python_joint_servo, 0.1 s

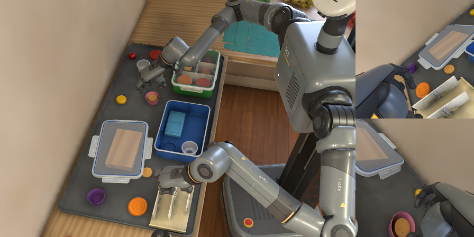R joints 30 67 -47 118 36 -61 56, 577 -223 63, 0 0 -100, 100 9 0, 29, tips 17 15 108, 27 77 109, 6 44 75, -13 40 67. L joints 8 67 -11 131 52 -71 31, 523 270 147, 1 1 -100, -97 26 -1, 30, tips 17 -15 108, 27 -78 109, 6 -44 75, -13 -41 66. Torso joints 624. Camera 549 785 1126, -5 -63 -78, -100 7 0
right.servo_j([0.526, 1.163, -0.822, 2.058, 0.623, -1.063, 0.980])
right.gripper.move(0.029)
right.move_thumb(0.017, 0.015, 0.108)
right.move_index(0.027, 0.077, 0.109)
right.move_middle(0.006, 0.044, 0.075)
right.move_ring(-0.013, 0.040, 0.067)
left.servo_j([0.143, 1.163, -0.189, 2.285, 0.902, -1.232, 0.538])
left.gripper.move(0.030)
left.move_thumb(0.017, -0.015, 0.108)
left.move_index(0.027, -0.078, 0.109)
left.move_middle(0.006, -0.044, 0.075)
left.move_ring(-0.013, -0.041, 0.066)
torso.move(0.624)

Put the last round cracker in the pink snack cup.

right.servo_j([0.546, 1.183, -0.799, 2.083, 0.666, -1.093, 0.971])
right.move_index(0.026, 0.077, 0.109)
right.move_middle(0.006, 0.044, 0.074)
left.gripper.move(0.029)
left.move_ring(-0.013, -0.041, 0.067)
